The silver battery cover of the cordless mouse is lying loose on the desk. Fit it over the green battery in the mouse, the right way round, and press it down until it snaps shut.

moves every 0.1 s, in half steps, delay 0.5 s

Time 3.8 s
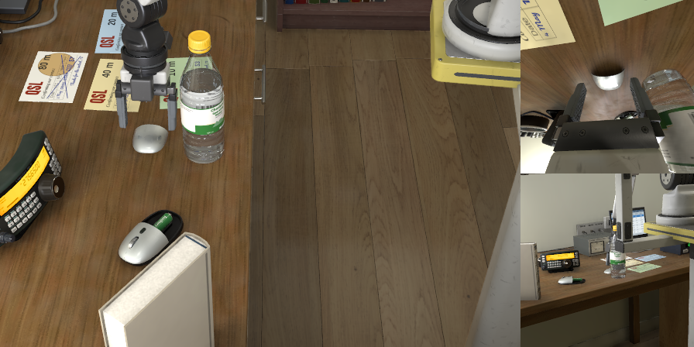C543 R459721510499598480600500493064

R500500500
R500500500500500500496
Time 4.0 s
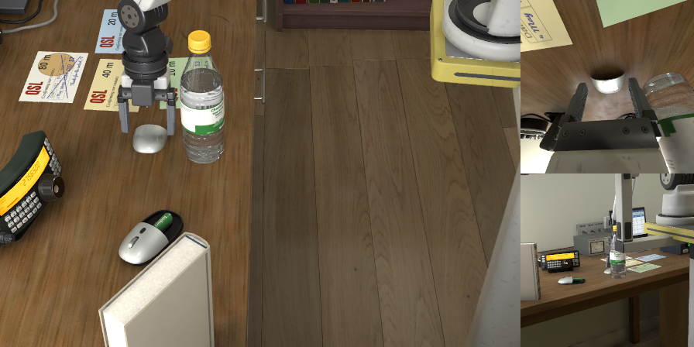C543 R460723510498598480600500493061

hold
R500500500500500500496
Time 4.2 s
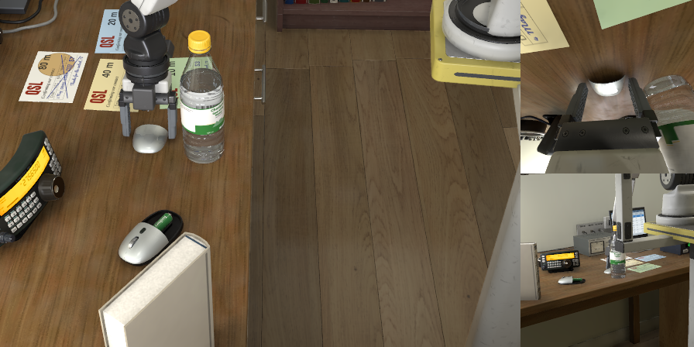C543 R460724510499598480600500493061

hold
R500500500500500500496
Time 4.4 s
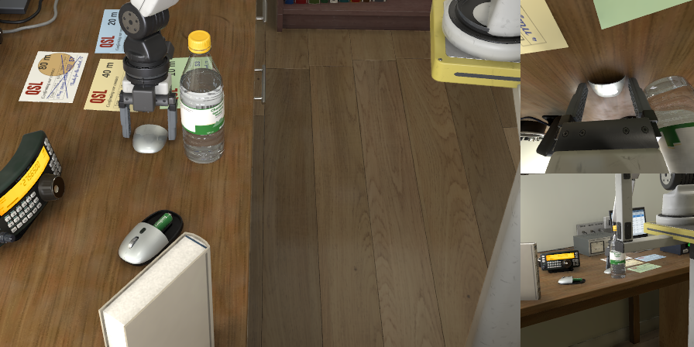C543 R460725509499598480600500493061

hold
hold
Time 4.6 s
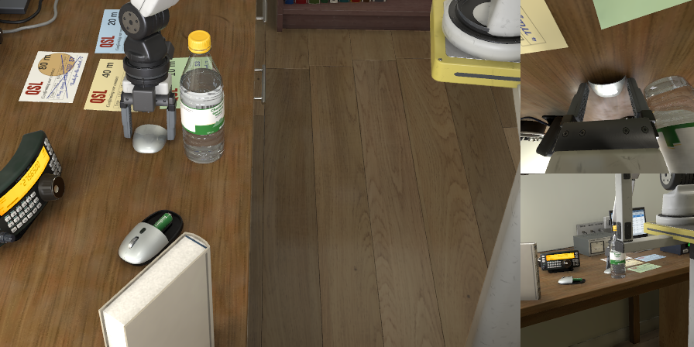C543 R460725509499598480600500493057

hold
R500486500500498500500
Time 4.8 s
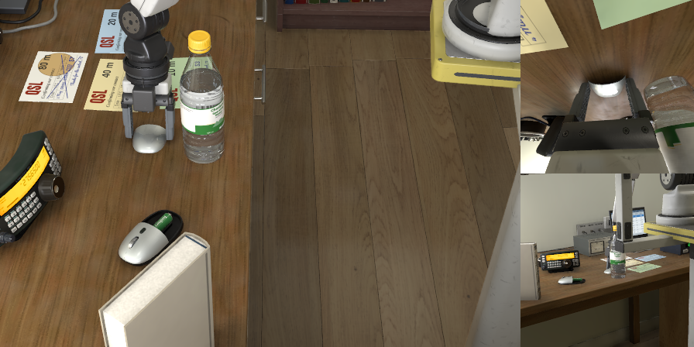C543 R460725509499598480600500493053

R500474500500494500500
R500470500500484500500
R501472498500472500500
R501472498500464500500
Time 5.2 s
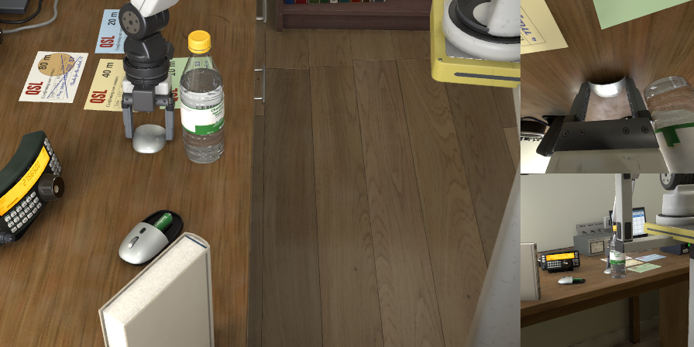C543 R460725509499598480600500493053

R499472496500462500500
R498472493502462501500
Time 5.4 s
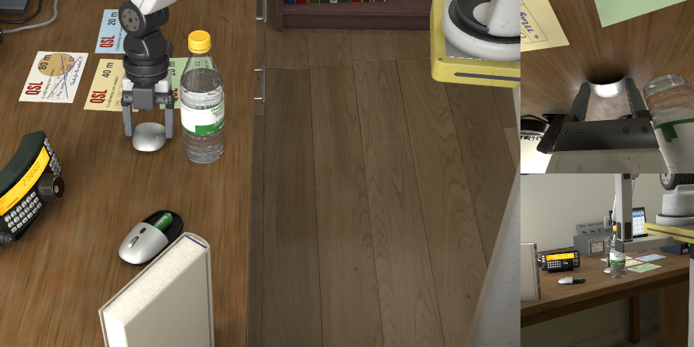C543 R460723509499598480600500494053

R497474490502462501500
R496476488502460501500
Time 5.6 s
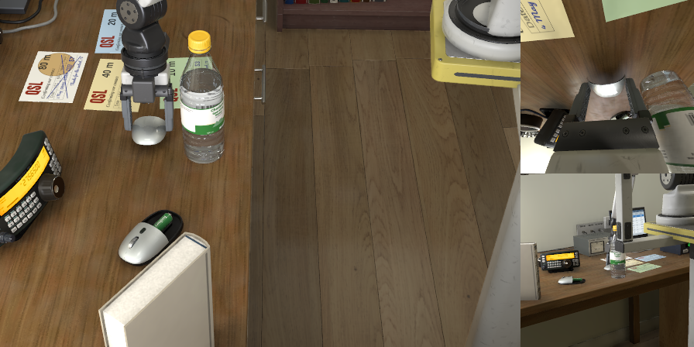C543 R460720509500598480600500501053

R495478485500460500500
R495484479500462500500
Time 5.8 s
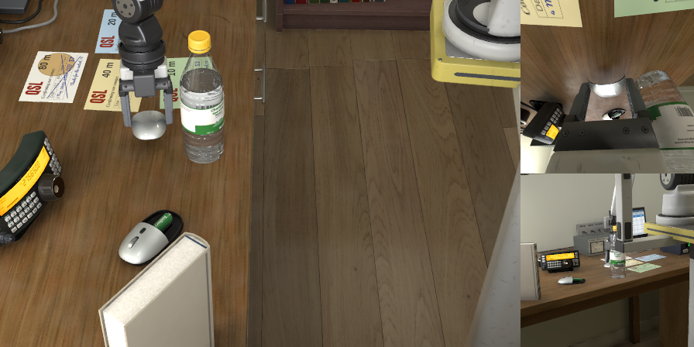C543 R460717509503598480599500515053

R496488475502462501500
R499492474502462501500
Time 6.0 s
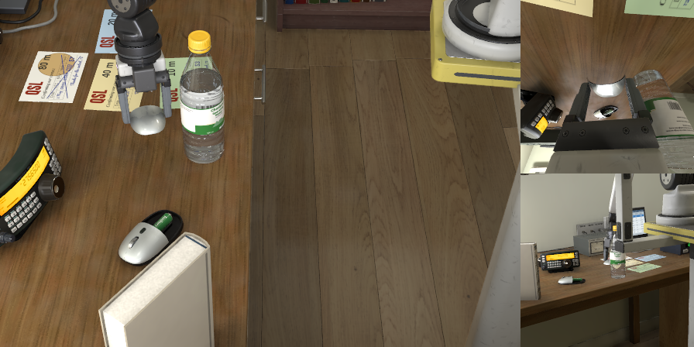C543 R460714508505598481596500529053

R501496473500460500500
R501498473500460500500
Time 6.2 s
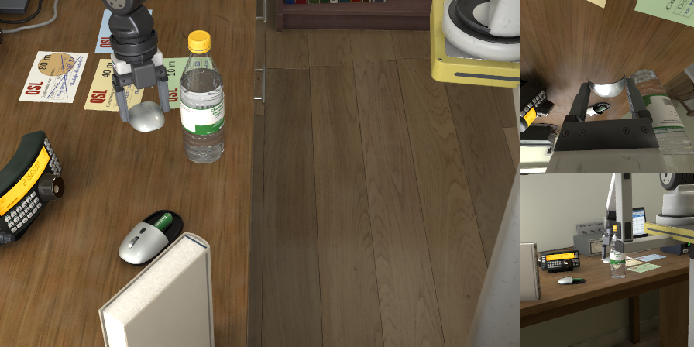C543 R459711507508598483590500543053

R504498472499462502500
R504498472499462502500
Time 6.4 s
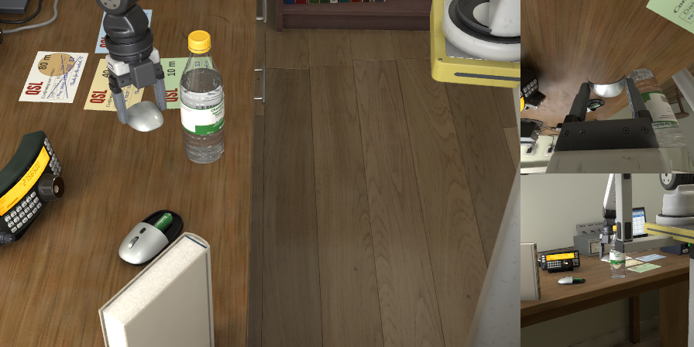C543 R459710504510598484583500555053

R506500472502462501500
R506500472502462501500
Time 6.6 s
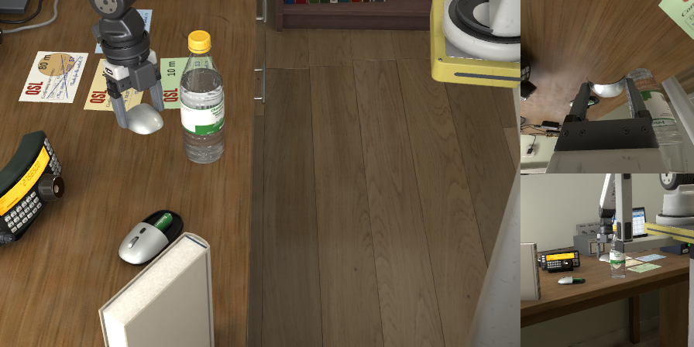C543 R459709502512598486574500567053

R506500472499462502500
R505500474499462502500
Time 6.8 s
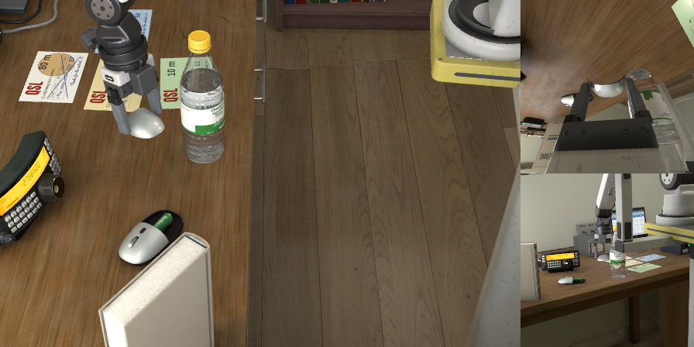C543 R459709499514598488564500577053

R508500473500462500500
R508500473500460500500
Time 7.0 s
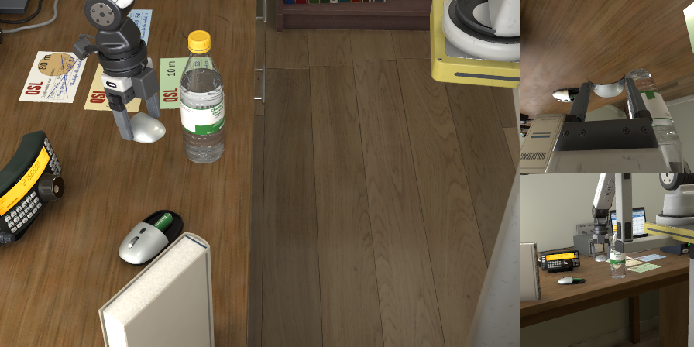C543 R459708496515598490552501585053

R508502473499460502500
R505502474499462502500
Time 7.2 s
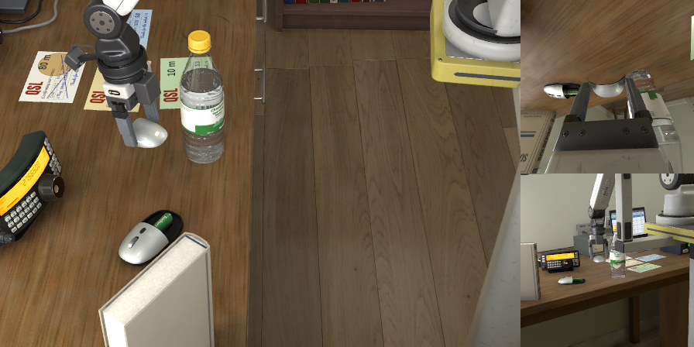C543 R460708493516599493539500592053

R506502472499462502500
R508502473500462500500
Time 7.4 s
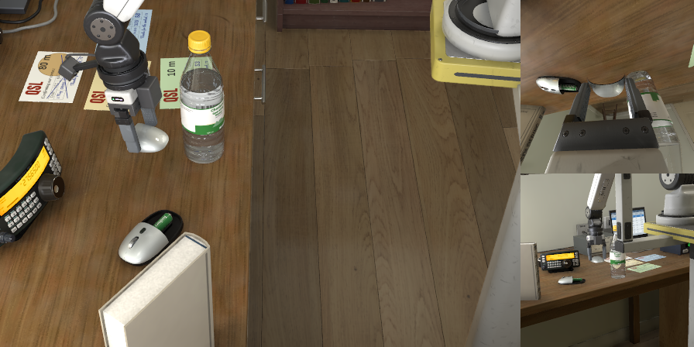C543 R461709490516599495526501597053

R510502474500462500500
R509504476499462502500
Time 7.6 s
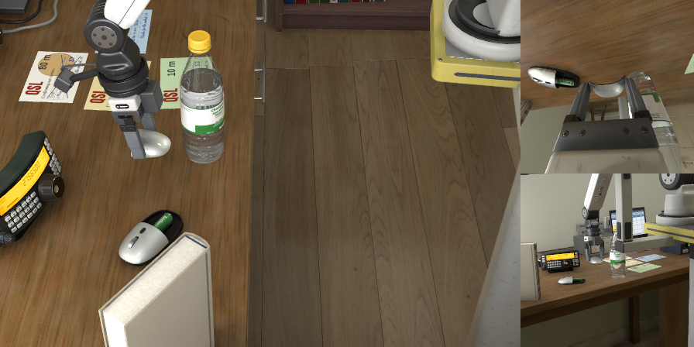C543 R462709487516599497511501599053

R510504474499462502500
R511504474499462502500
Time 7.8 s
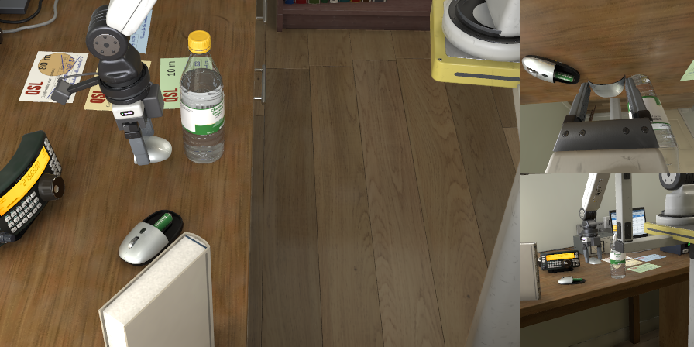C543 R462709484516599499497501600053

R511506474500460500500
R511508476500460500500
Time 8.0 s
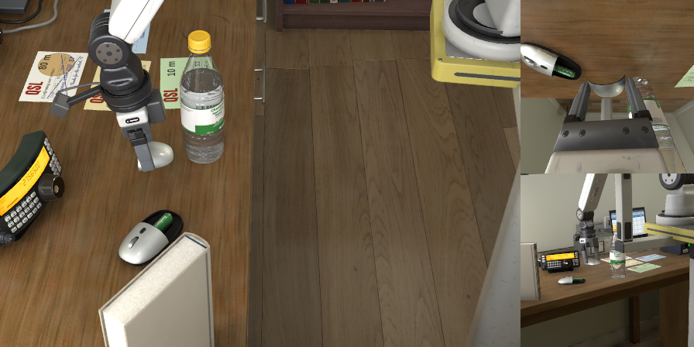C543 R463709481516599502483501598053

R513508475500462500500
R514508478497462501500
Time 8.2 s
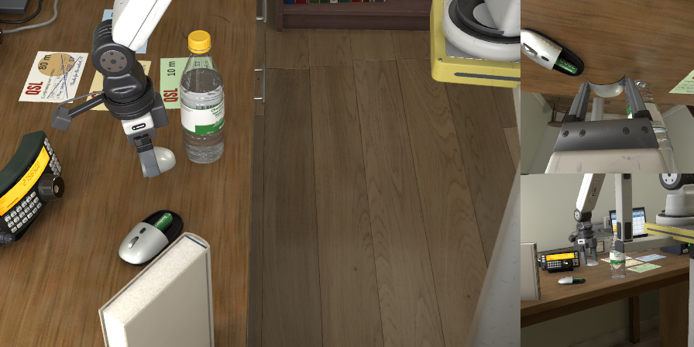C543 R464710479515599504469501595053

R514508479497462501500
R515510482500464500500
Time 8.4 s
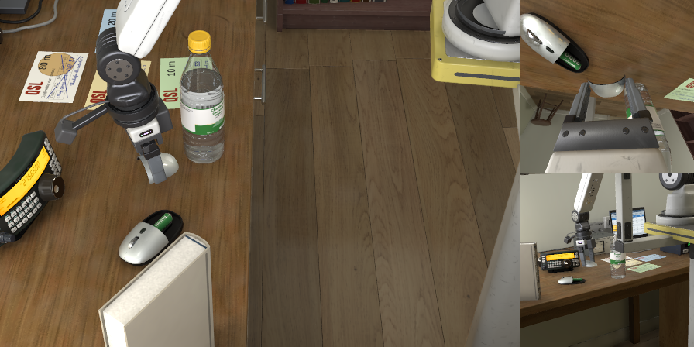C543 R465710476513599505455501589053

R514512484500466500500
R513510488500474500500
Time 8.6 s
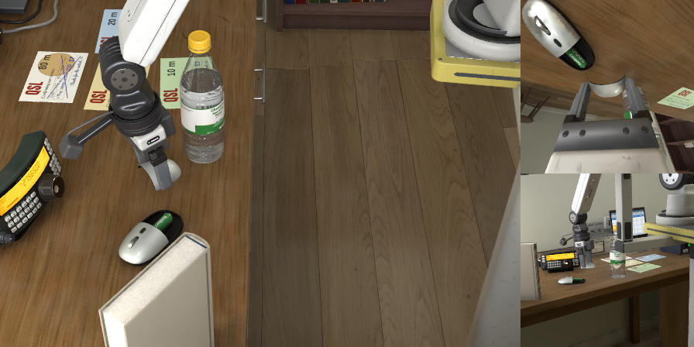C543 R467711473513599507443501582053

R507506492499484502500
R503502497497492501500
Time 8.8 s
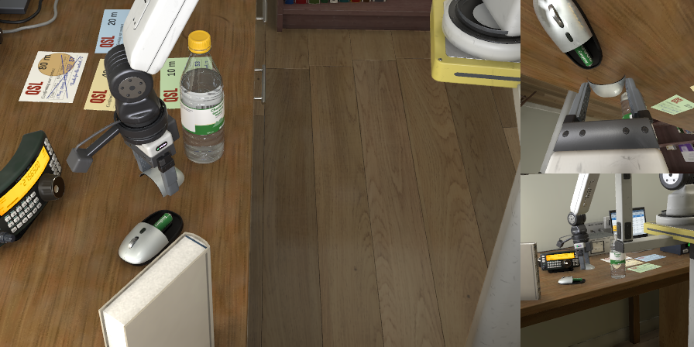C543 R468712471511599508432502573053

hold
R500500500
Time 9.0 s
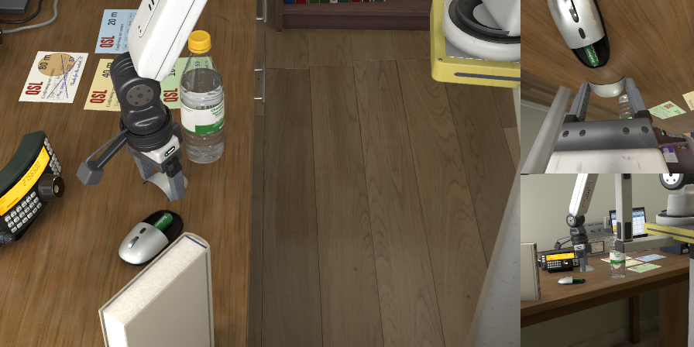C543 R470713469510599510422501563053

hold
R499500497
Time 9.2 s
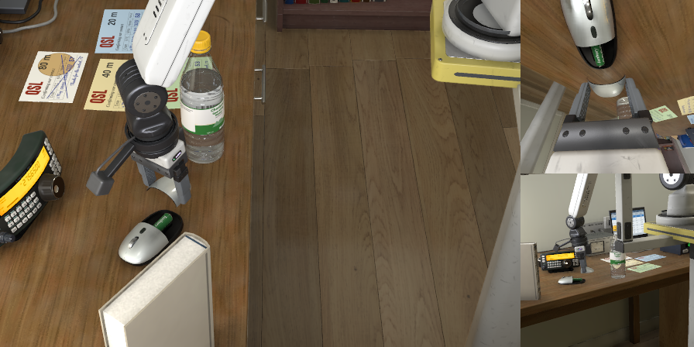C543 R471714468509599510417501556053

R497502490
R492506480
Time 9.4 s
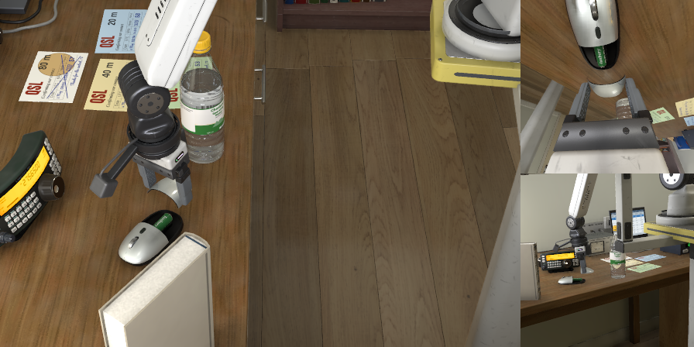C543 R471714468508599510416502554053

R486514467
R485522460
R487528470
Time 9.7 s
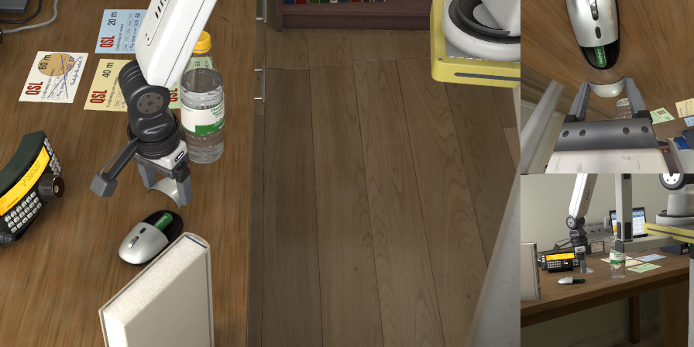C543 R471714467508599510416502554053

R494530487
R497524497500500500500
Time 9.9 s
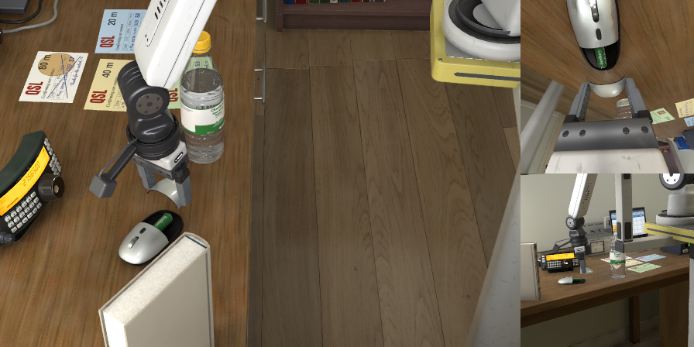C543 R471714467508599510416502554053

R498516499502500501510
R500508500
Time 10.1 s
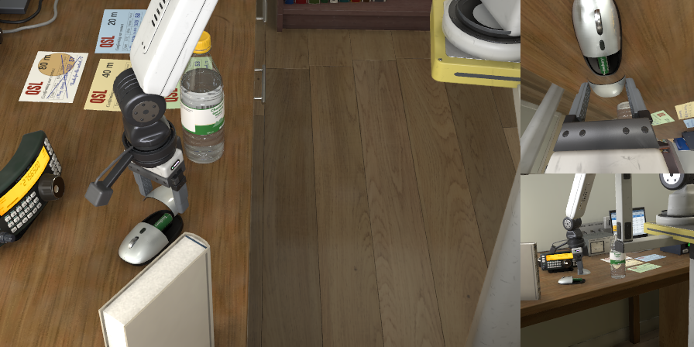C543 R470715463508599510416502554053

R500502500500500500500
hold
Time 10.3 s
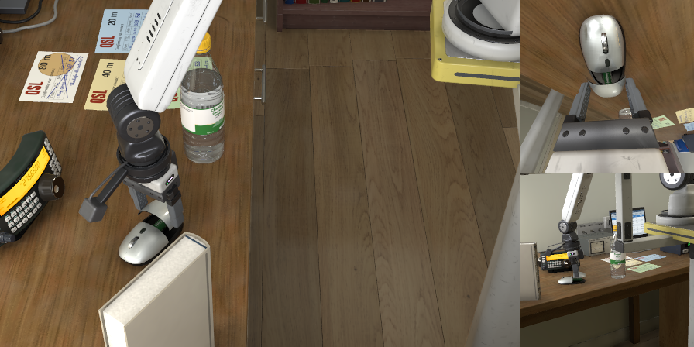C543 R468718460508599510416502554053

hold
hold
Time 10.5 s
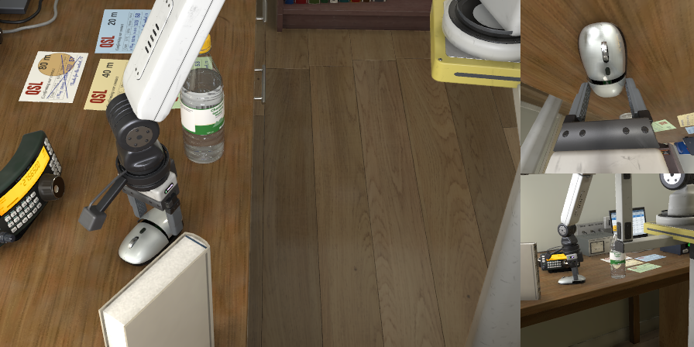C543 R468721459508599510416502554053

R501490503
R504480506500500500468
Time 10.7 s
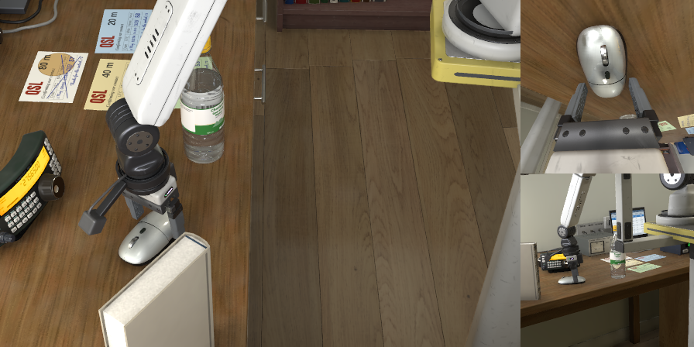C543 R468722459508599510416501554063

R507476511
R510482514
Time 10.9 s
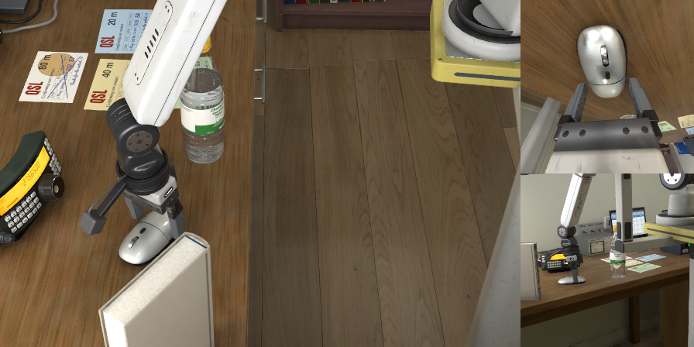C543 R468722459508599510416501554063

R507488511
hold
hold
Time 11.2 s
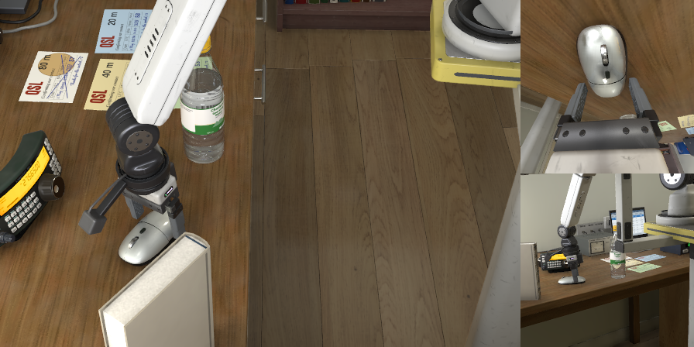C543 R468721460508599510416502554063

R500500500500500500469
hold
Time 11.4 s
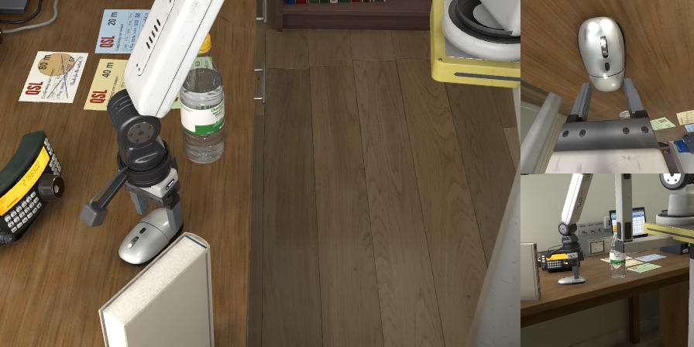C543 R469719461508599510416501554037

hold
hold
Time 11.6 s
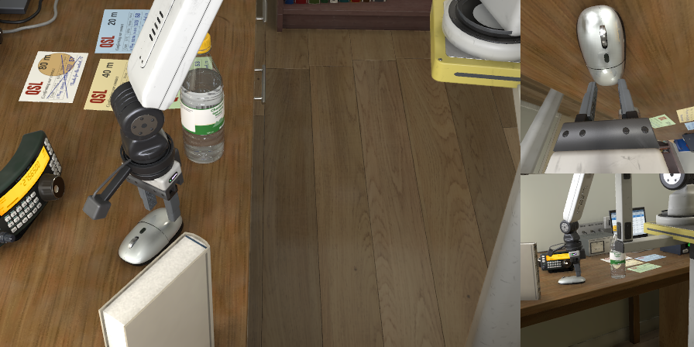C543 R470718462508599510416501554031

R500502500
R500504500
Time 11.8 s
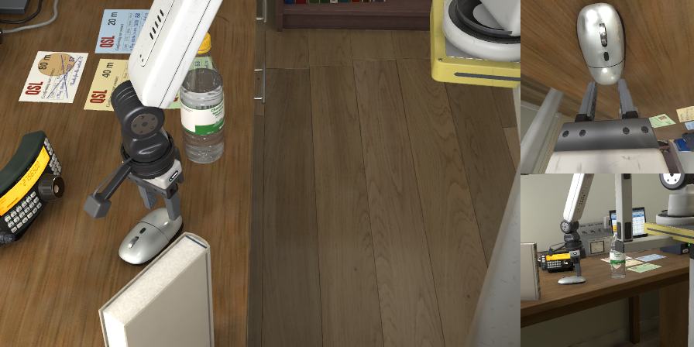C543 R470717462508599510416501554031

R500508500
R502514501
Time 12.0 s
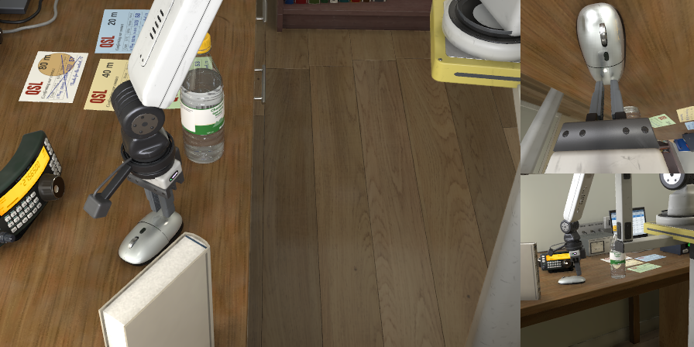C543 R470717462508599510416501554000

R504518501
R506524502
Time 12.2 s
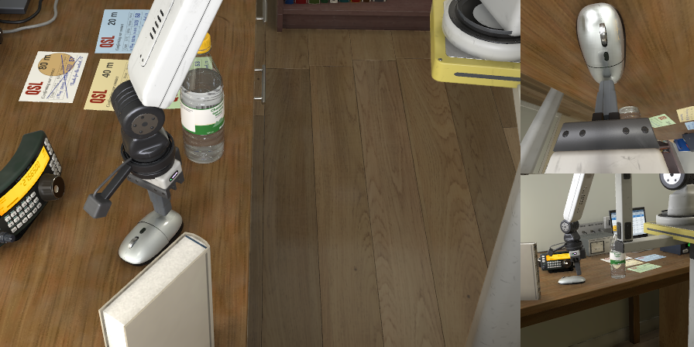C543 R470717462508599510416501554000

R508532503
R509538503
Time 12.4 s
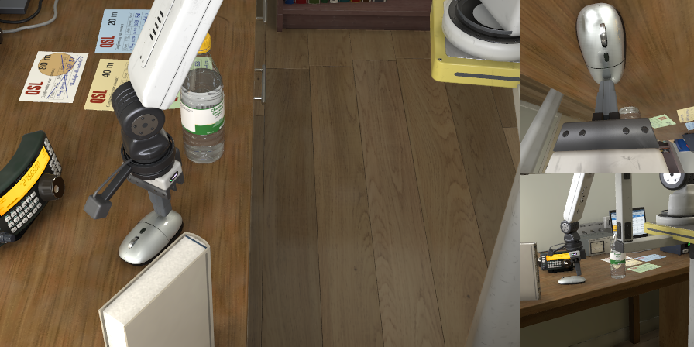C543 R470718462508599510416501554000

R512542502
hold
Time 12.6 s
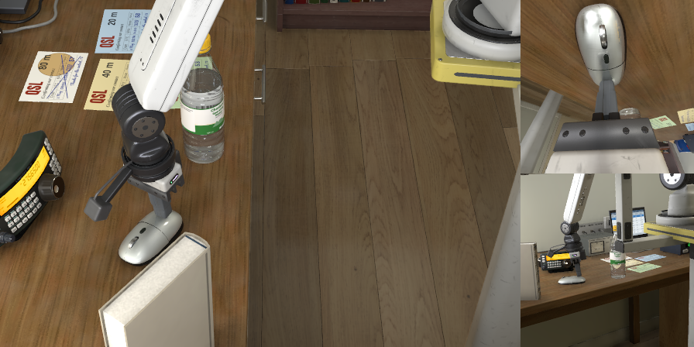C543 R470719462508599510416501554000

hold
R508528503
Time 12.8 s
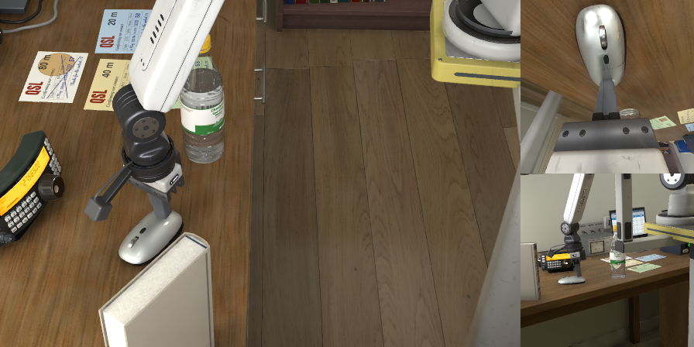C543 R469719462507599510416501554000

R506514502
R504502501
R502490501501500498540
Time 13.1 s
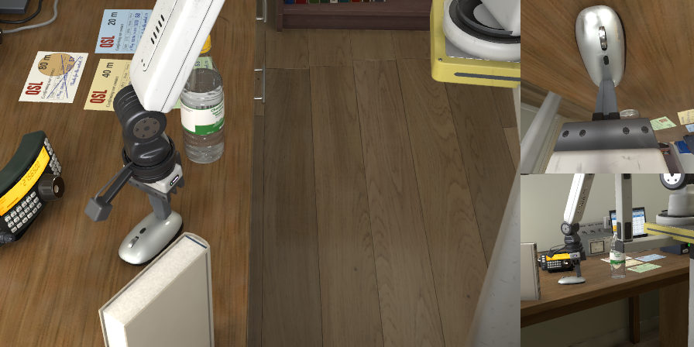C543 R469719462507599510416501554000

R500472500501500498540
R498456499500500500540
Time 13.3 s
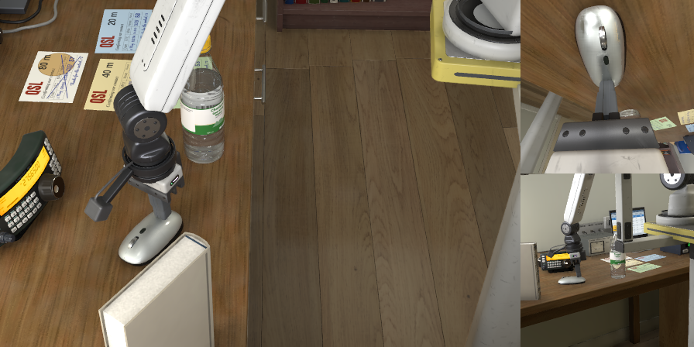C543 R469719462507599510416501554000

R500442500500500500538
R502436501
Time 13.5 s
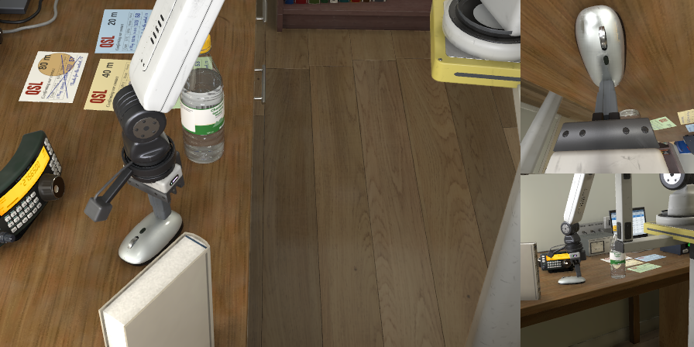C543 R469719462507599510416501554000

R500444500
R500458500
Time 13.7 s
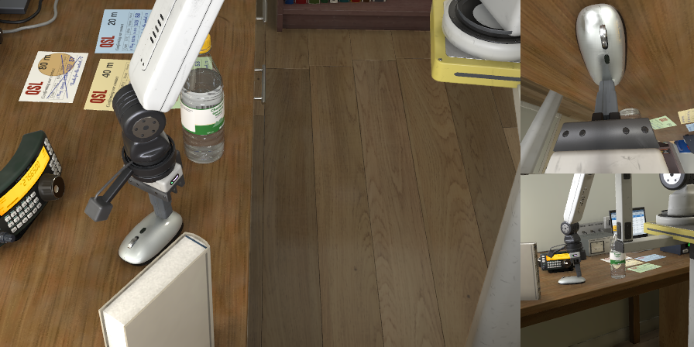C543 R470718462508599510416502554008

R500476500
hold
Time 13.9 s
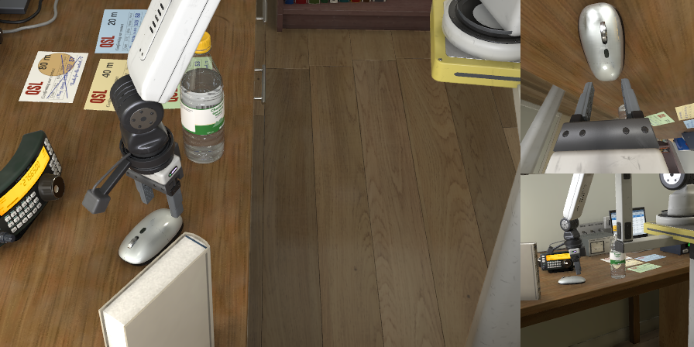C543 R469714462508599510416502554048

hold
hold
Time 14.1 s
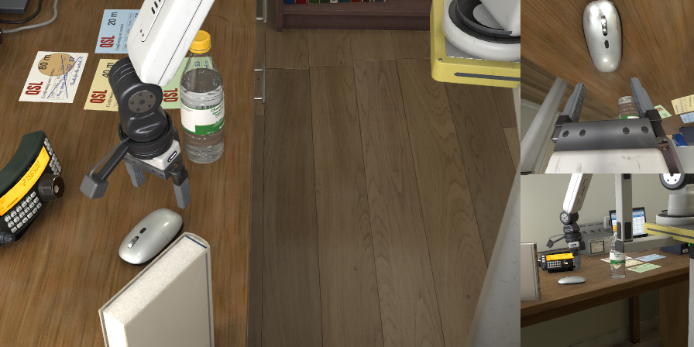C543 R470707462508599510416502554068

hold
hold
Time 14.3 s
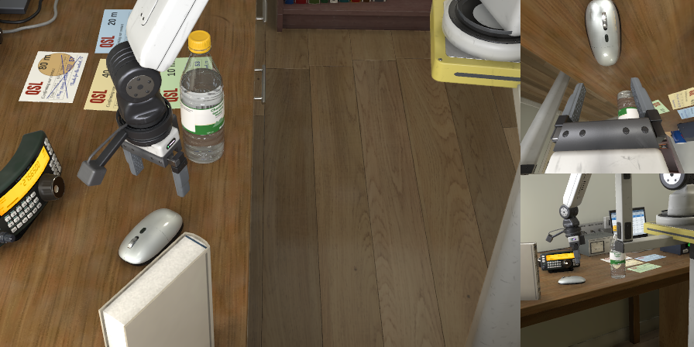C543 R470702462508599510416502554068

hold
hold
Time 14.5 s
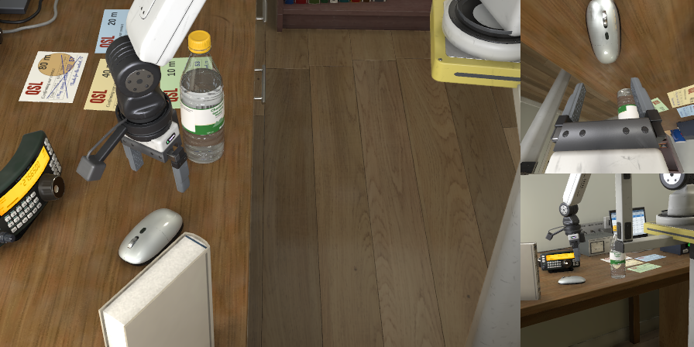C543 R470701462508599510416502554068

hold
hold
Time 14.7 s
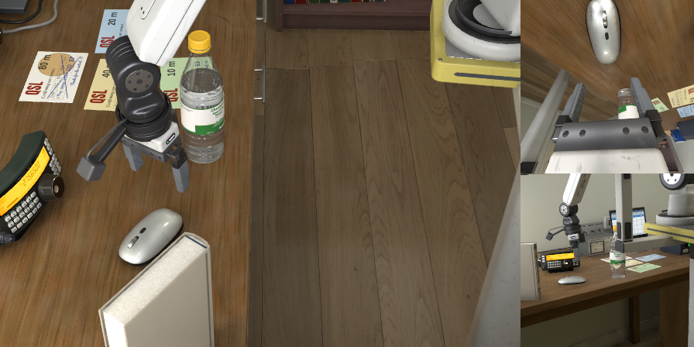C543 R470701462508599510416502554068

hold
hold
